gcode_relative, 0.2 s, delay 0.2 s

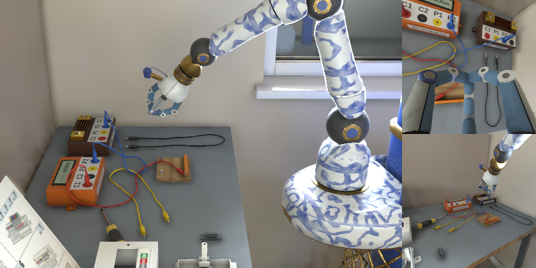R 542 -245 191, 51 -34 -79, -54 -84 2, 0, tips 0 -8 133, 6 3 134, -6 4 134. Base. Camera 757 1198 833, -22 -87 -44, -97 24 1

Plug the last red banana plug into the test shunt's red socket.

G91 G1 X-1.2 Y0.7 Z-6.3 A1.0 B2.5 C1.7 S6.6
M100 (thumb) 0.0 -9.2 1.2
M100 (index) 10.0 5.7 1.9
M100 (middle) -9.9 5.7 1.9
